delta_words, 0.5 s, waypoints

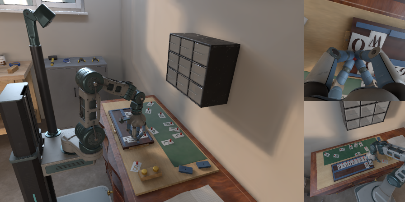R -60 699 976, 0 100 0, 19 0 98, 7, tips 0 -12 157, 13 0 157, 0 13 157, -12 0 157. Base. Camera 775, 2 43 90, 100 -4 0

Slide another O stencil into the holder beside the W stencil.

R left 10 down 13 away 1 ccw 4 close 7t500507496i488500494m500488494r512500493
